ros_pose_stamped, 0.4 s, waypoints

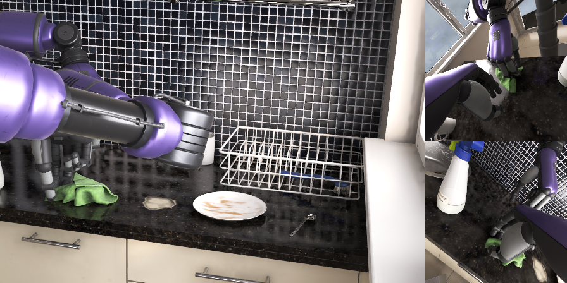R 436 342 31, 0 0 -100, 62 78 -1, 36, tips 26 51 218, 42 113 219, 11 113 219, -17 71 115, -38 68 104. L 568 494 107, -1 1 -100, -9 100 1, 40, tips 26 -49 217, 41 -115 219, 11 -115 219, -17 -70 116, -38 -69 104. Camera -12 -1170 614, 52 81 -27, 85 -53 4
right_pose: {position: {x: 0.4359, y: 0.3419, z: 0.0312}, orientation: {x: -0.328, y: -0.945, z: 0.003, w: 0.001}}
right_gripper: {position: 0.0357}
right_thumb: {thumb_x: 0.0261, thumb_y: 0.0509, thumb_z: 0.2177}
right_index: {index_x: 0.0417, index_y: 0.1126, index_z: 0.2195}
right_middle: {middle_x: 0.0107, middle_y: 0.1130, middle_z: 0.2193}
right_ring: {ring_x: -0.0172, ring_y: 0.0706, ring_z: 0.1154}
right_little: {little_x: -0.0375, little_y: 0.0680, little_z: 0.1045}
left_pose: {position: {x: 0.5679, y: 0.4936, z: 0.1074}, orientation: {x: 0.045, y: -0.999, z: -0.005, w: 0.005}}
left_gripper: {position: 0.0401}
left_thumb: {thumb_x: 0.0259, thumb_y: -0.0487, thumb_z: 0.2175}
left_index: {index_x: 0.0412, index_y: -0.1148, index_z: 0.2189}
left_middle: {middle_x: 0.0112, middle_y: -0.1152, middle_z: 0.2191}
left_ring: {ring_x: -0.0173, ring_y: -0.0702, ring_z: 0.1159}
left_little: {little_x: -0.0375, little_y: -0.0687, little_z: 0.1045}

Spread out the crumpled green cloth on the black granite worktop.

right_pose: {position: {x: 0.4361, y: 0.3406, z: 0.0289}, orientation: {x: -0.329, y: -0.944, z: 0.001, w: 0.001}}
right_gripper: {position: 0.0354}
right_thumb: {thumb_x: 0.0262, thumb_y: 0.0511, thumb_z: 0.2179}
right_index: {index_x: 0.0417, index_y: 0.1127, index_z: 0.2195}
right_middle: {middle_x: 0.0110, middle_y: 0.1137, middle_z: 0.2198}
right_ring: {ring_x: -0.0172, ring_y: 0.0707, ring_z: 0.1154}
right_little: {little_x: -0.0371, little_y: 0.0680, little_z: 0.1046}
left_pose: {position: {x: 0.5680, y: 0.4936, z: 0.1073}, orientation: {x: 0.046, y: -0.999, z: -0.005, w: 0.005}}
left_gripper: {position: 0.0400}
left_thumb: {thumb_x: 0.0261, thumb_y: -0.0487, thumb_z: 0.2174}
left_middle: {middle_x: 0.0112, middle_y: -0.1153, middle_z: 0.2191}
left_ring: {ring_x: -0.0176, ring_y: -0.0699, ring_z: 0.1152}
left_little: {little_x: -0.0367, little_y: -0.0684, little_z: 0.1039}
